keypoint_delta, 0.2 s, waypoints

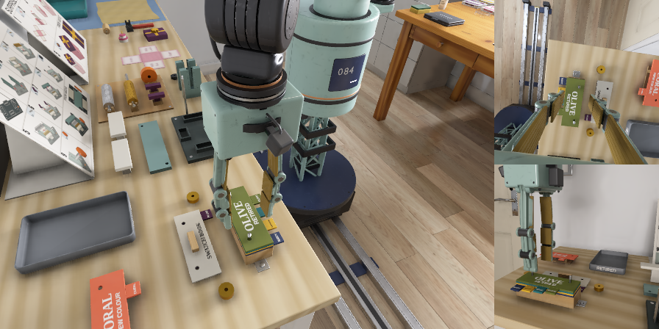R 3 447 371, -2 100 -1, -93 -2 -37, 66. Camera 552, 1 68 74, 100 -1 0

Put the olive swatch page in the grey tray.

R505507500504498502504502502
